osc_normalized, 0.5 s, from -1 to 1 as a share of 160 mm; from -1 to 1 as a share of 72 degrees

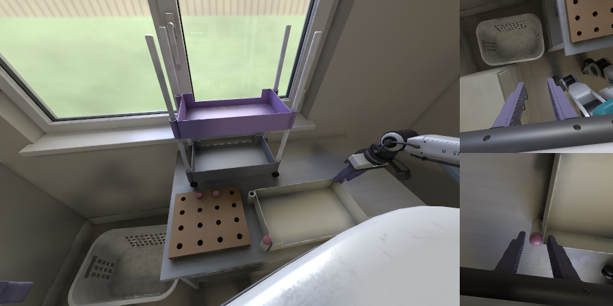R 300 -643 836, 20 -6 -98, 27 96 0, 44. L 311 279 1052, 8 -3 -100, -34 -94 0, 44. Base. Head -25 44. Camera 144 -35 1372, 65 -31 -69, -42 -91 0

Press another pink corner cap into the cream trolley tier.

[0.007, 0.003, 0.129, 0.000, 0.000, 0.003, 0.31, 0.000, 0.000, 0.000, 0.000, 0.000, 0.000, 0.31, 0.000, 0.000, 0.000, 0.000, 0.000]
